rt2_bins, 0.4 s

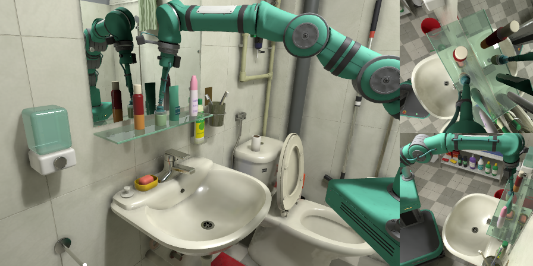R 442 687 1096, 12 16 -98, 87 46 18, 40. Camera -435 643 1303, 95 -11 -31, -11 -99 2

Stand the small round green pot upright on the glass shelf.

0 123 122 148 137 122 128 0
